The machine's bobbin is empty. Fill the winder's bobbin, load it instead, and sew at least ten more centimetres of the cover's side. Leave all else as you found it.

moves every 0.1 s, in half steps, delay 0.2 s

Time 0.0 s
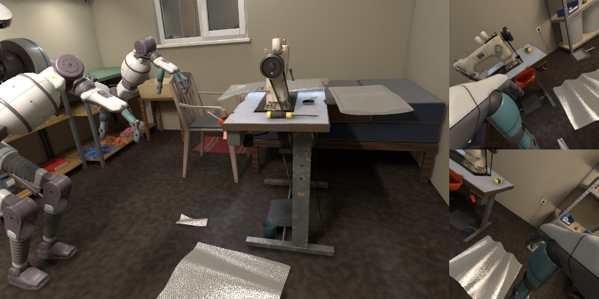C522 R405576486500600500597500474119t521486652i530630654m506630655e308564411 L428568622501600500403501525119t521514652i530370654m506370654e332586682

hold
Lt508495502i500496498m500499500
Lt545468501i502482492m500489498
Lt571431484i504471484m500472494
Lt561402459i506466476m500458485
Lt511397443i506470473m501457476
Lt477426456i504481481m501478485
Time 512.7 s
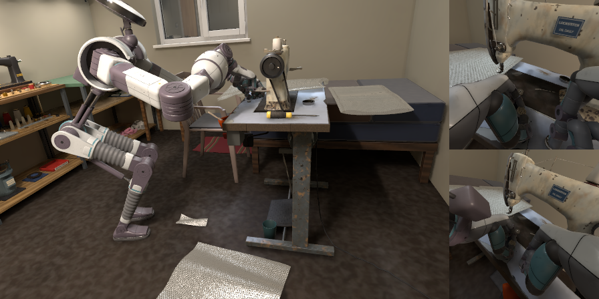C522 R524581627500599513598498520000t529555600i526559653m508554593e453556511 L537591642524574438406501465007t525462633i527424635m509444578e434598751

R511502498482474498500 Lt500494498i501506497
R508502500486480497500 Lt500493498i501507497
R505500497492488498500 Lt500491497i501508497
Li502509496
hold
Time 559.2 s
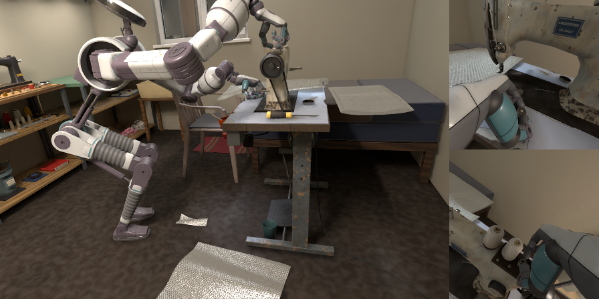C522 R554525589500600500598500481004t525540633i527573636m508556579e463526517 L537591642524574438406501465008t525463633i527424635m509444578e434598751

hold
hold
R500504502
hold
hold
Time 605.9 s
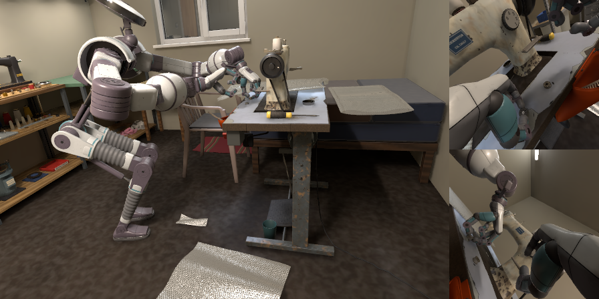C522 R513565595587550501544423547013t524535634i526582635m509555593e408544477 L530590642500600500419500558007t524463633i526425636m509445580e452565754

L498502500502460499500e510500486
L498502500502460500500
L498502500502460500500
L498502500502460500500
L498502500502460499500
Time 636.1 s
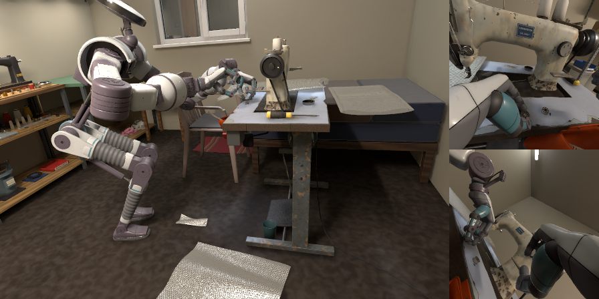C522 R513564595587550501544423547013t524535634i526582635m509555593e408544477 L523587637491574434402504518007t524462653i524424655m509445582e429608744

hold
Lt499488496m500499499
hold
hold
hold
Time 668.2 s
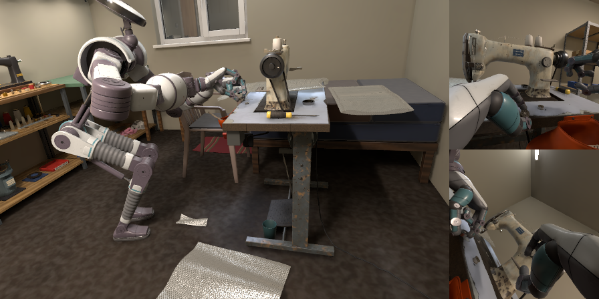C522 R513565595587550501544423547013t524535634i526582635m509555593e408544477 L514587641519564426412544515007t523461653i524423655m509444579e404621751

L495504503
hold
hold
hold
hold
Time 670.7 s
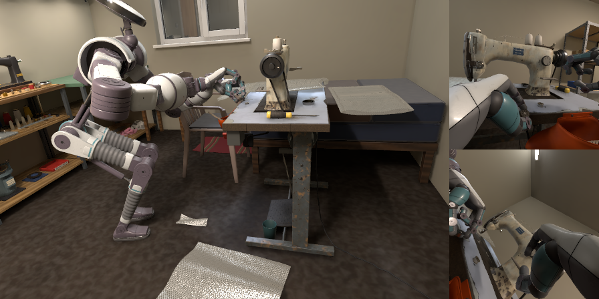C522 R513565595587550501544423547013t524535634i526582635m509555593e408544477 L513588641519564426412544515007t523461653i524423655m509444579e403622751

hold
L500502500
hold
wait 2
L500502500
hold
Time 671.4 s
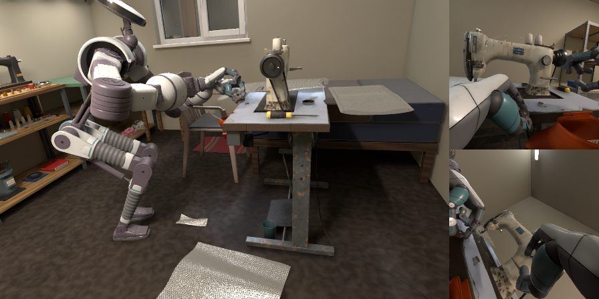C522 R513565595587550501544423547013t524535634i526582635m509555593e408544477 L513589641519564426412544515007t523461653i524423655m509444579e402622751

hold
hold
L500502498
hold
hold
L500504500
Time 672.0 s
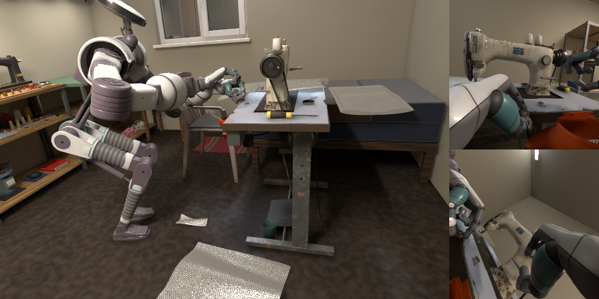C522 R513565595587550501544423547013t524535634i526582635m509555593e408544477 L513589641519564426412544515007t523461653i524423655m509444579e402622751

hold
hold
hold
hold
L500500498
hold
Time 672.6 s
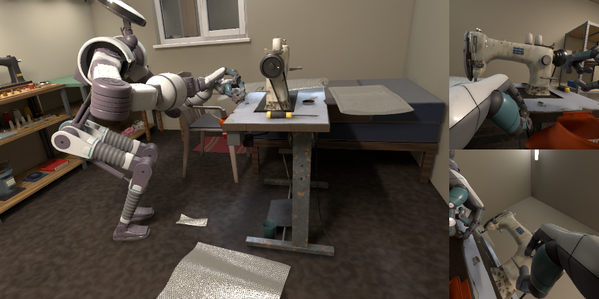C522 R513565595587550501544423547013t524535634i526582635m509555593e408544477 L513589641519564425412544515007t523461653i524423655m509444579e402622751

hold
hold
L500502500
hold
hold
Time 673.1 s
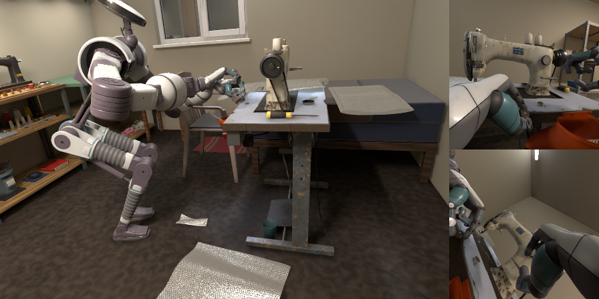C522 R513565595587550501544423547013t524535634i526582635m509555593e408544477 L513589641519564426412544515007t523461653i524423655m509444579e402622751

L498502500
hold
hold
L500500500
hold
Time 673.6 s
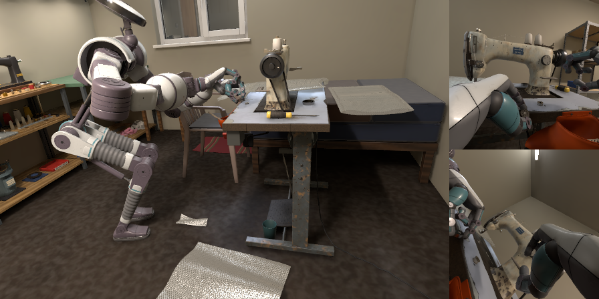C522 R513565595587550501544423547013t524535634i526582635m509555593e408544477 L513589641519564426412544515007t523461653i524423655m509444579e402622751

hold
hold
L498502501
hold
L500500500
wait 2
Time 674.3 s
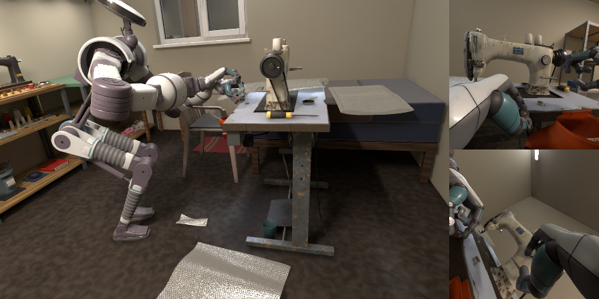C522 R513565595587550501544423547013t524535634i526582635m509555593e408544477 L512589641519564426412544515007t523461653i524423655m509444579e402622751

L500500500
hold
L500502500
hold
hold
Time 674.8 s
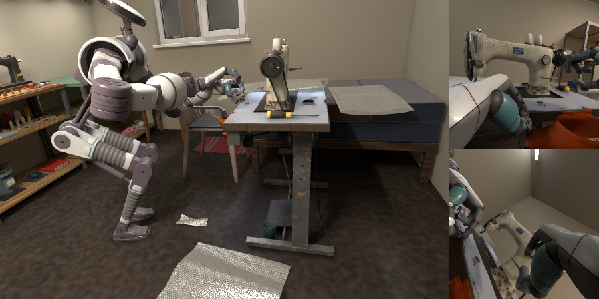C522 R513565595587550501544423547013t524535634i526582635m509555593e408544477 L512589641519564426412544515007t523461653i524424655m509444579e402622751

hold
L500502500
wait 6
L502500499
hold
hold
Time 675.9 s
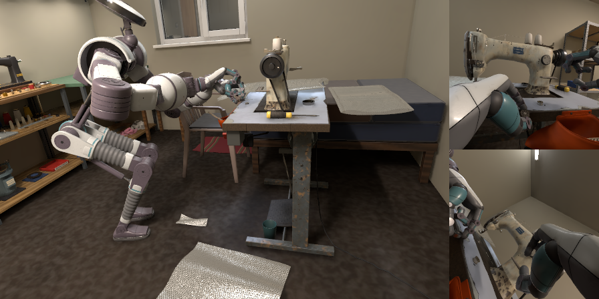C522 R513565595587550501544423547013t524535634i526582635m509555593e408544477 L512590641519564426412544515007t523461653i524423655m509444579e401622751

hold
L504502499
hold
hold
hold
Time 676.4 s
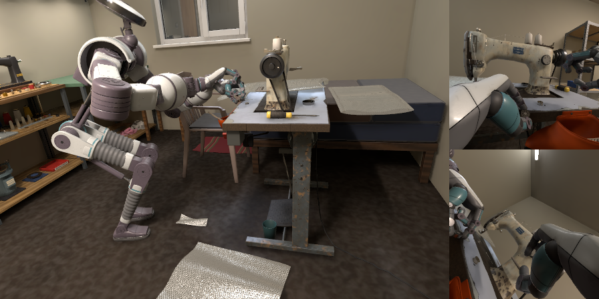C522 R513564595587550501544423547013t524535634i526582635m509555593e408544477 L513589641519564425412544515008t523463653i524425655m509444579e402622751

hold
L504502499
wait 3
L504500499
hold
hold
L502498499
hold
Lt500484495i501512496
hold
hold
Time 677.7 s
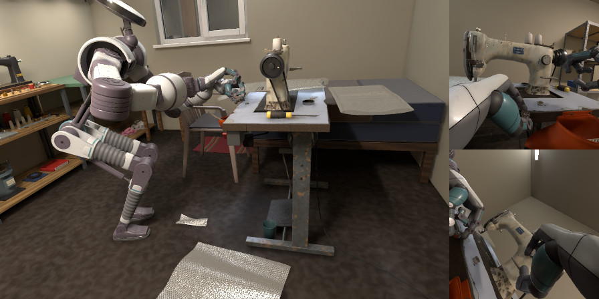C522 R513565595587550501544423547013t524535634i526582635m509555593e408544477 L513589641519564426411544515008t524463653i524425654m509444579e402622751

L504498499
hold
hold
L502496500
hold
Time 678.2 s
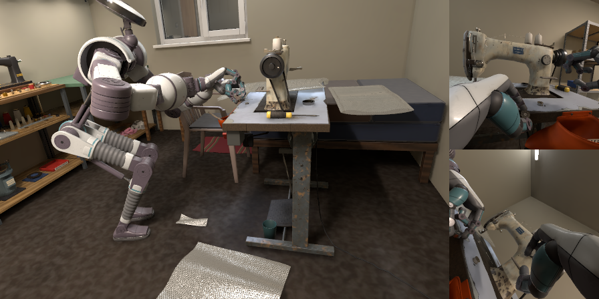C522 R513565595587550501544423547013t524535634i526582635m509555593e408544477 L513589641519564426411544515008t523464653i524426654m509444579e402622751

hold
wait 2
L504498499
hold
hold
L502496500
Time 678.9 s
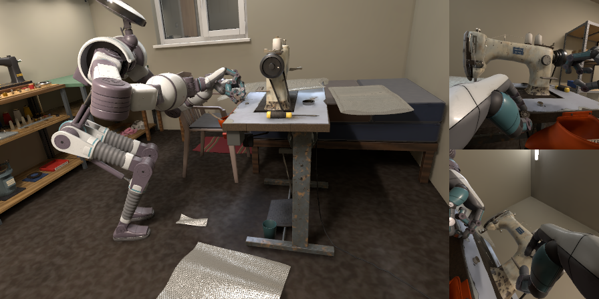C522 R513565595587550501544423547013t524535634i526582635m509555593e408544477 L513589641519564426411544515008t523464653i524426654m509444579e403622751

hold
Lt501482496i502511497
hold
hold
hold
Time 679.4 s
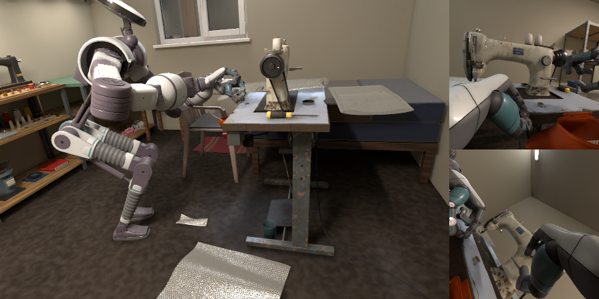C522 R513565595587550501544423547013t524535634i526582635m509555593e408544477 L513588641519564426412544515007t522462653i524424655m509444579e403622751

Lt502485495i502514495
L500498500
L502492500
L502488499
L502488499
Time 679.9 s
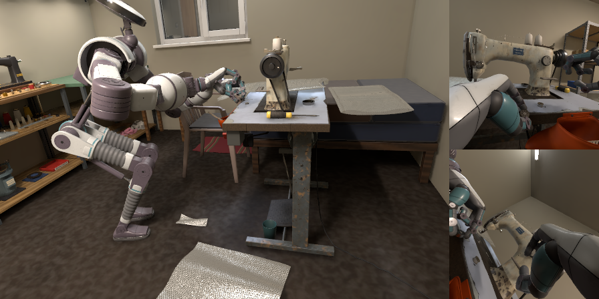C522 R513565595587550501544423547013t524535634i526582635m509555593e408544477 L513588641519564426412544515007t521461653i524423655m509444579e403622751

L502492499
hold
hold
hold
L504500499501500504500
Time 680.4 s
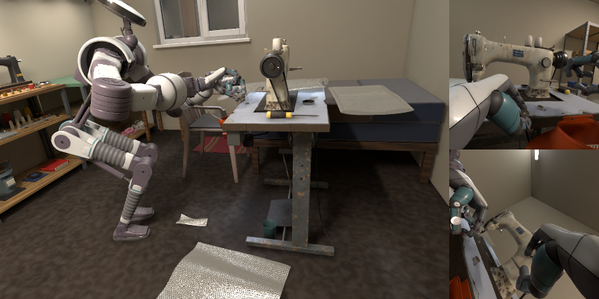C522 R513565595587550501544423547013t524535634i526582635m509555593e408544477 L514586641519564426412544515007t521461653i524423655m509444579e404621751

L509500498502500511500
L511498496505500514500
L511498498505500514500
L511498498505500514500
L511498498505500515500
L511498496505500515500
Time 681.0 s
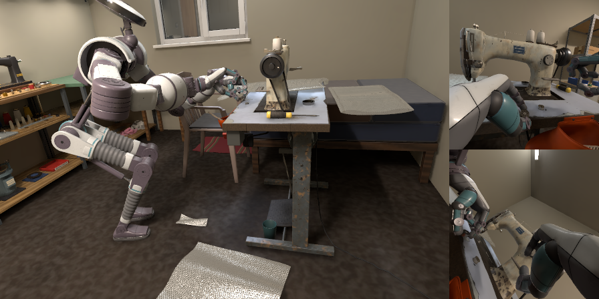C522 R513565595587550501544423547013t524535634i526582635m509555593e408544477 L516586640513567427408535516007t521461653i524423655m509444579e410618750

L509498496505500514500
L509498496505500514500
L509498498503500513500t503485496i502514496
L507498498502500509500
hold
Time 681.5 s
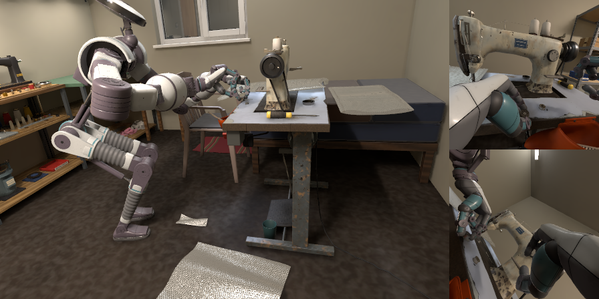C522 R513565595587550501544423547013t524535634i526582635m509555593e408544477 L518586639503571430404522517007t522461653i524423655m509444579e418615748

L502500500
hold
hold
hold
L500502500
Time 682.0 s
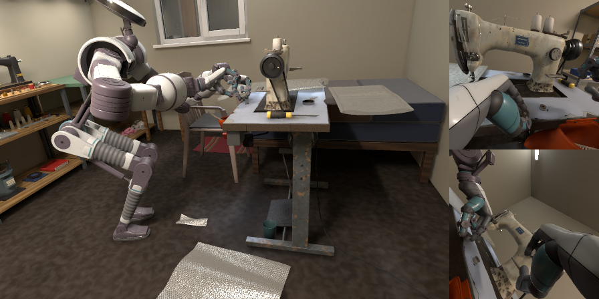C522 R513565595587550501544423547013t524535634i526582635m509555593e408544477 L519586639502572430404520517007t522461653i524423655m509444579e419614748

L500504500
L502506499
hold
hold
L500502500
hold
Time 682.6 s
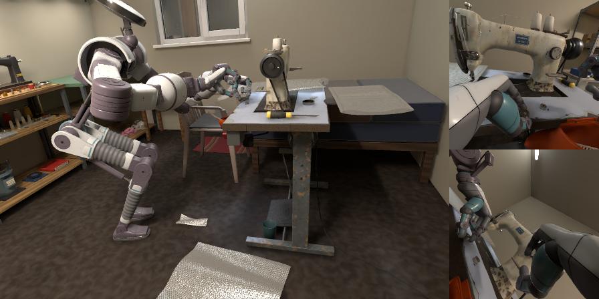C522 R513565595587550501544423547013t524535634i526582635m509555593e408544477 L519587639502572430404520517007t522461653i524423655m509444579e418614748

hold
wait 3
L500502500
hold
hold
hold
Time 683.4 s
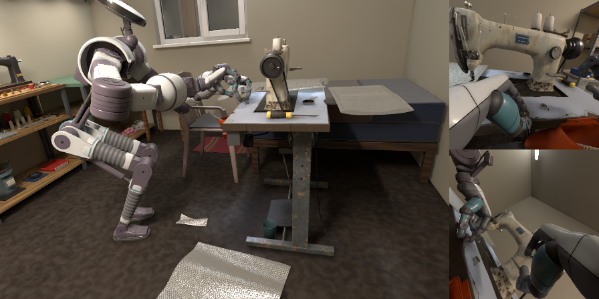C522 R513565595587550501544423547013t524535634i526582635m509555593e408544477 L519588639502572430404520517007t522461653i524423655m509444579e418615748

hold
hold
L500502500
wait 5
L500502500
hold
hold
hold
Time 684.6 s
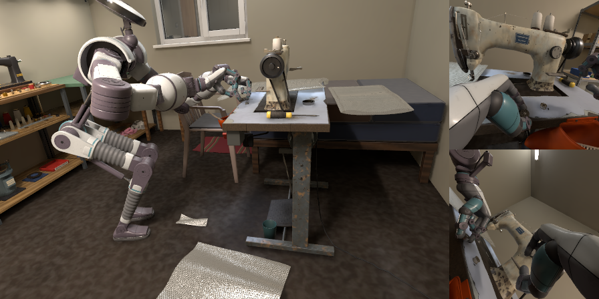C522 R513565595587550501544423547013t524535634i526582635m509555593e408544477 L519588639502572430404520517007t522461653i524423655m509444579e418615748

Lt501493498i501507498
Lt499500500i500501500
Lt500501500i500499500
hold
hold
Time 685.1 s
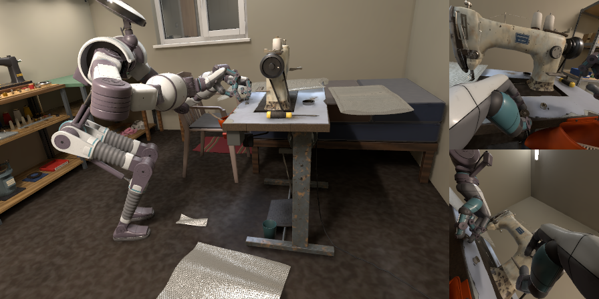C522 R513565595587550501544423547013t524535634i526582635m509555593e408544477 L519588639502572430404520517008t522462653i524422655m509444579e418615748

L500500500
Lt500499500i500502500
hold
hold
Li500502499
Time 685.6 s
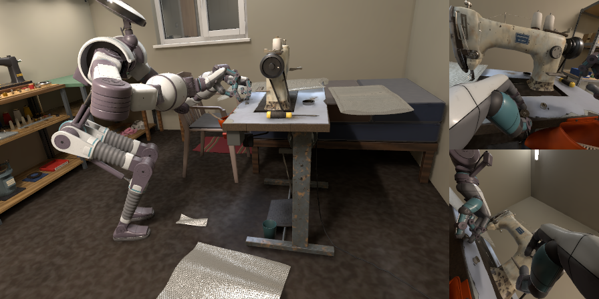C522 R513565595587550501544423547013t524535634i526582635m509555593e408544477 L519588639502572430404520517009t523463653i524421655m509444579e418615748

Lt500498499
hold
Lt500499499i500501499
Lt500503500i500497500
Lt499506500i499494500m500501506
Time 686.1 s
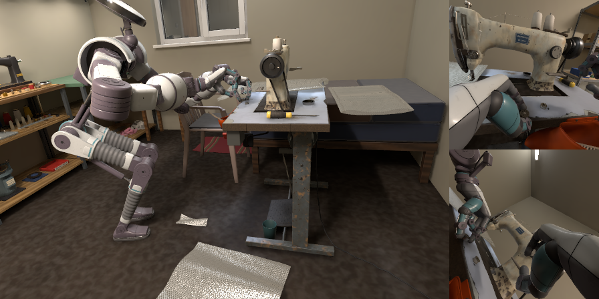C522 R513565595587550501544423547013t524535634i526582635m509555593e408544477 L519588639502572430404520517009t523463653i523421655m509444579e418615748

Lt499507501i499494500m500500507
Lt499503500m500500507
Lt500501500i500499500m500499505
Lm500500503
Lm500500503
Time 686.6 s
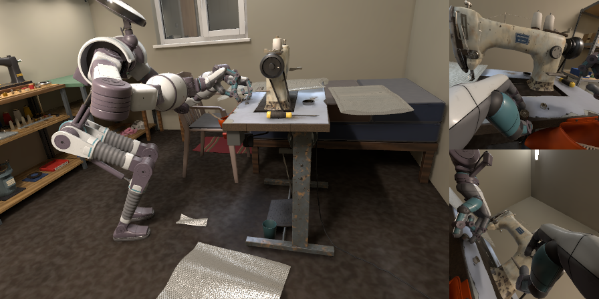C522 R513565595587550501544423547013t524535634i526582635m509555593e408544477 L519588639502572430404520517018t522469653i523415654m509445588e418615748

Lm500500503
hold
Lm500500502
hold
Lm500501502
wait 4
L500498500
hold
L500496500
hold
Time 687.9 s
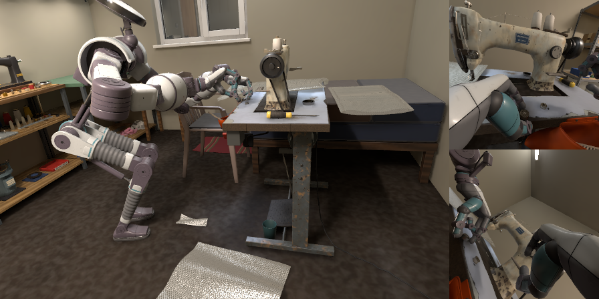C522 R513565595587550501544423547013t524535634i526582635m509555593e408544477 L519588639502572430404520517018t522469653i523415654m509446593e418615748

hold
hold
L500498498510498500500
L500496498519496498500
L499494496524496495500
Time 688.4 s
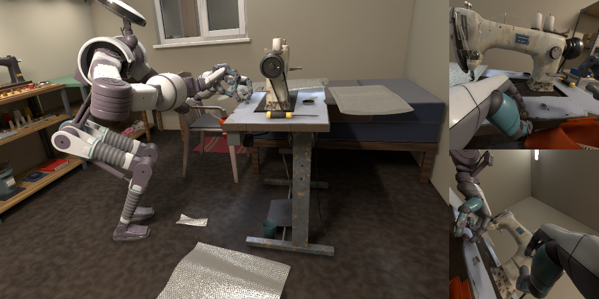C522 R513565595587550501544423547013t524535634i526582635m509555593e408544477 L519588639502572431404520517018t522469653i523415654m509446593e419614748

L499496496526496496500
L499494496525496498500
L501496496525496498500
L499496496525496498500
L499496494526496496500
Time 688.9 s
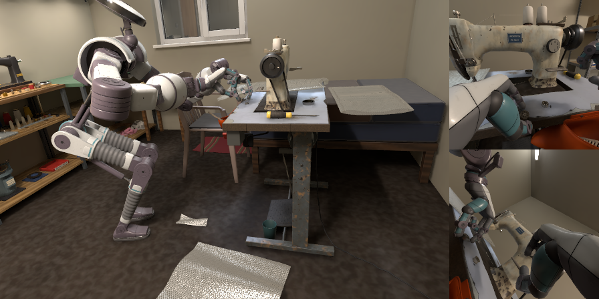C522 R513565595587550501544423547013t524535634i526582635m509555593e408544477 L519587639507584447403519518018t522469653i523415654m509446593e427608747

L499494494524498495500
L499496494523498497500
L499496496525496498500e537468492
L499496496525496498500
L501496494526496496500
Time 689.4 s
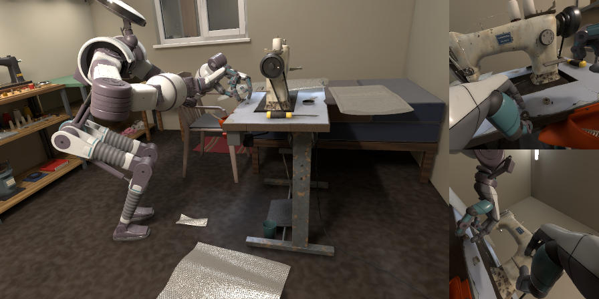C522 R513565595587550501544423547013t524535634i526582635m509555593e408544477 L519586638511593466403518519018t522469653i523415654m509446593e435602744

L501498494523496497500
L499498496515498497500
hold
L500500502
hold
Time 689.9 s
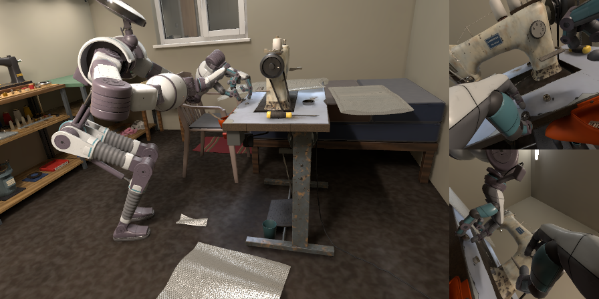C522 R513565595587550501544423547013t524535634i526582635m509555593e408544477 L519586638515598483403518519018t522469653i523415654m509446593e441597742

hold
L500502500
L498504500
L498504501
L496504501
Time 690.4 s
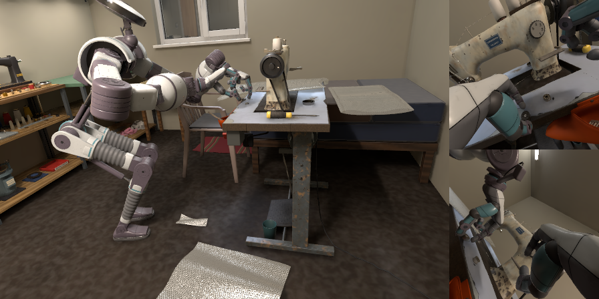C522 R513565595587550501544423547013t524535634i526582635m509555593e408544477 L519586638514598483403518519018t522469653i523415654m509446593e441597742

L498504501
L498504500
hold
hold
hold
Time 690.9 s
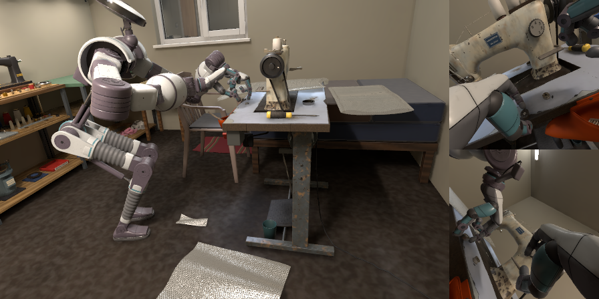C522 R513565595587550501544423547013t524535634i526582635m509555593e408544477 L518587639514598483403518519018t522469653i523415654m509446593e440598742

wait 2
Lt500496500i500504500
hold
Li500504500
Lt500502500i500499500
Lt500498500i501503500m500500498
Lt500501500i500501500m499500500
Li500499500
Lt500497500i500503500m500500499
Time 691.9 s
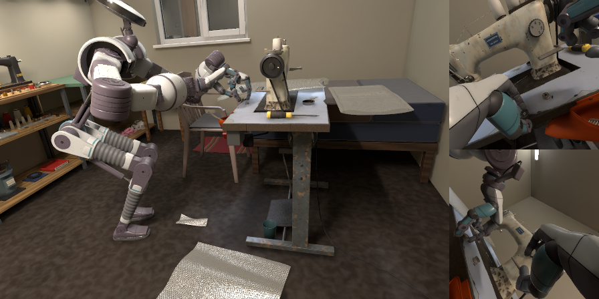C522 R513565595587550501544423547013t524535634i526582635m509555593e408544477 L518587638514598483403518519012t522465653i523420655m508446592e440598742

Lt500500501i500501500m500500501
Lt500501500i499500500m500500501
Lt500496499i500503499m500500499
Lt500498500i500501500m500499500
Lt500498500i500502500
Lt500496499i501504499m500500497
hold
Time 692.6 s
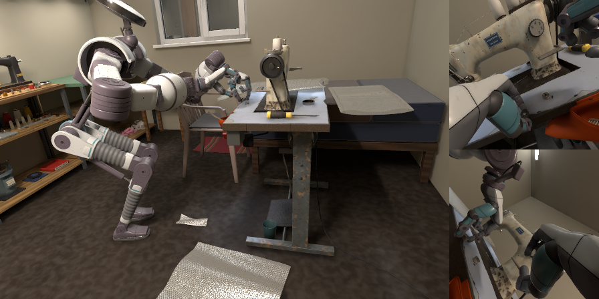C522 R513565595587550501544423547013t524535634i526582635m509555593e408544477 L518587638514598483403518519010t522464653i523421655m508445592e440598742

Lt500496499m500500496
Lm500500496
Lt500495499i500504499m500500496
Lm500500496
Lm500500496
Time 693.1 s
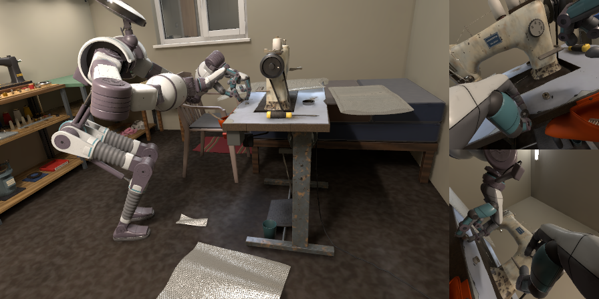C522 R513565595587550501544423547013t524535634i526582635m509555593e408544477 L518587638514598483403518519008t522463653i524423654m508445586e440598742

Lm500500496
hold
hold
Lt501493499i501506499
Lt501490498i501509498m500499499
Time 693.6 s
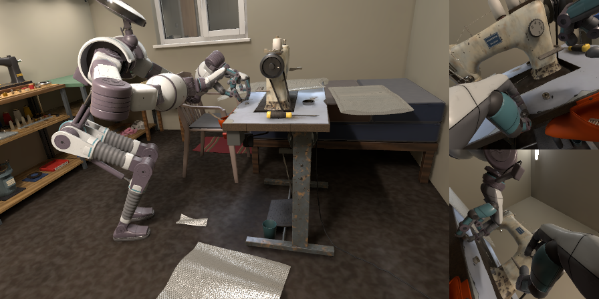C522 R513565595587550501544423547013t524535634i526582635m509555593e408544477 L518587638514598483403518519008t521462653i524423654m509445581e440598742

Li501510497
Lt501489497i501511497m500499498
hold
hold
hold
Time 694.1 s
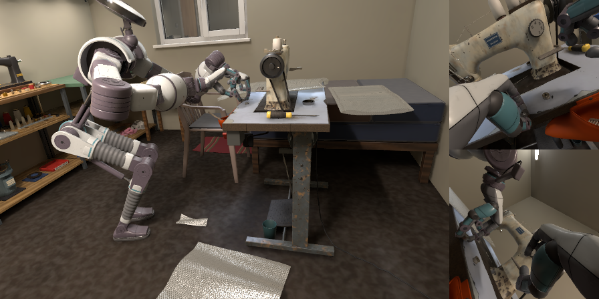C522 R513565595587550501544423547013t524535634i526582635m509555593e408544477 L518587638514598483403518519007t522461653i524423654m509444579e440598742

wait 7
Lt502485496i502515496
Lt502484495i502516495
hold
hold
hold
L500498500
L498496500
L498494500
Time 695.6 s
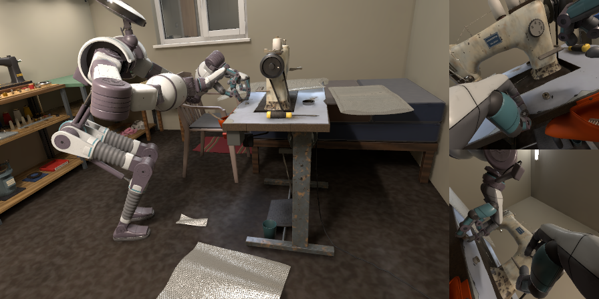C522 R513565595587550501544423547013t524535634i526582635m509555593e408544477 L518587638514598483403518519007t522461653i524423655m509444579e440598742

L500496500
hold
hold
hold
L498498500503500503500
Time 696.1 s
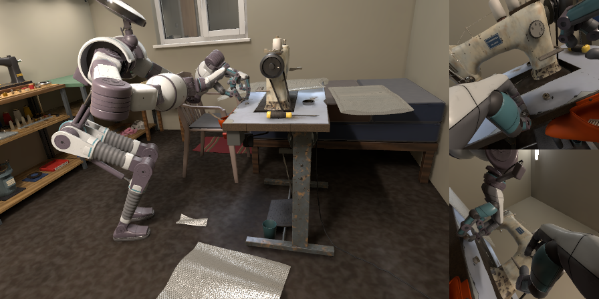C522 R513565595587550501544423547013t524535634i526582635m509555593e408544477 L518586638514598483403518519007t522461653i524423655m509444579e440597742

L496496499507500506500
L496494499511500507500
L498496500511500507500
L498496500511500507500
L496498499509500506500
L497496497509502506500
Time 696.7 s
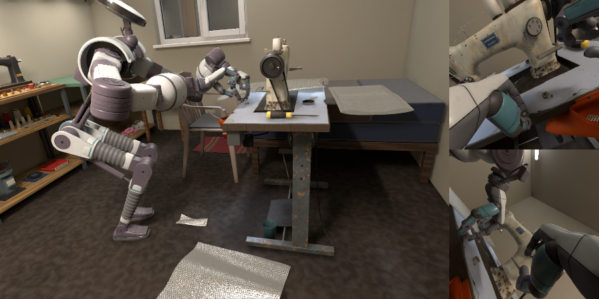C522 R513565595587550501544423547013t524535634i526582635m509555593e408544477 L518586639510599490403512520007t522461653i524423655m509444579e445594740

L496496499509502506500
L498496500507500504500
hold
hold
hold
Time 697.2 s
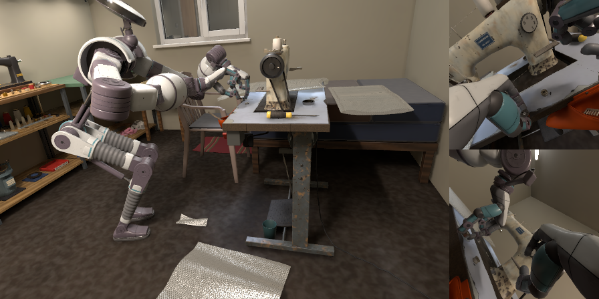C522 R513565595587550501544423547013t524535634i526582635m509555593e408544477 L517585639506600497402506521007t522461653i524423655m509444579e448591737

L498500500
L496502501
L494502501
L493502502
L495502503
L495502503
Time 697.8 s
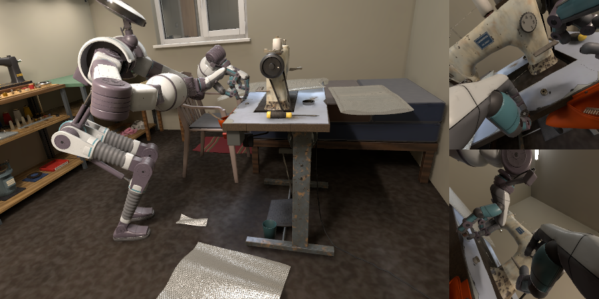C522 R513565595587550501544423547013t524535634i526582635m509555593e408544477 L516585639506600497402506521007t522461653i524423655m509444579e447591738

L496502501
L494502501
L496502501
hold
hold
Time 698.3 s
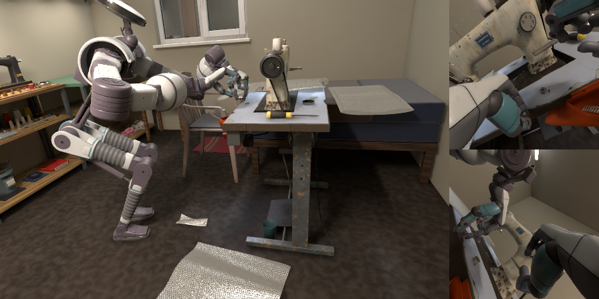C522 R513565595587550501544423547013t524535634i526582635m509555593e408544477 L514586639506600497402506521007t522461653i524423655m509444579e447592738

hold
hold
L500502500
hold
hold
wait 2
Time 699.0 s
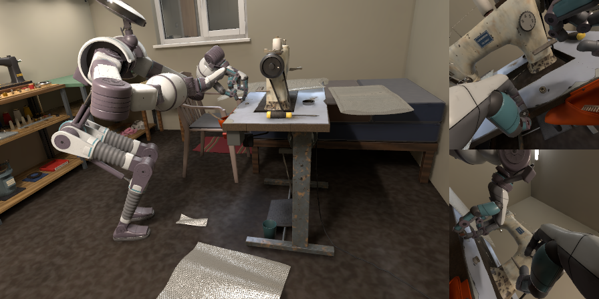C522 R513565595587550501544423547013t524535634i526582635m509555593e408544477 L514586639506600497402506521007t522461653i524423655m509444579e446592738

hold
Lt503484496i503517495
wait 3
L500502500
hold
L500502500
